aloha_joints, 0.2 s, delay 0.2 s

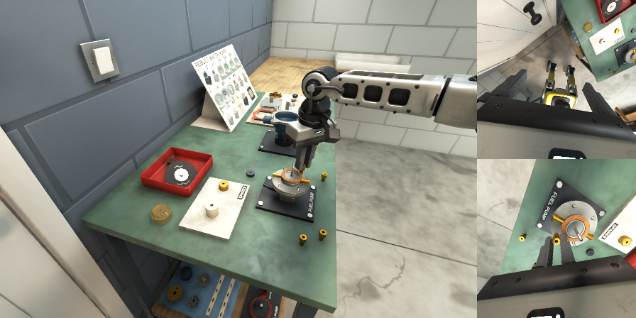R joints 99 64 -104 87 -86 84 -156, 470 -388 105, 0 1 -100, 3 100 1, 15. L joints 157 22 -124 77 -32 104 -137, 380 136 458, 0 0 -100, 0 -100 0, 110. Torso joints 430. Base. Head -25 36. Camera 119 -37 459, 73 -34 -59, -42 -91 0
[2.732, 0.378, -2.167, 1.342, -0.567, 1.820, -2.384, 1.00, 1.723, 1.116, -1.813, 1.524, -1.494, 1.465, -2.719, 0.14, 0.430, 0.000, 0.000, 0.000, -0.437, 0.628]

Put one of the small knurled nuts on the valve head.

[2.731, 0.377, -2.167, 1.341, -0.567, 1.821, -2.384, 1.00, 1.718, 1.116, -1.808, 1.525, -1.498, 1.465, -2.509, 0.08, 0.430, 0.000, 0.000, 0.000, -0.436, 0.628]
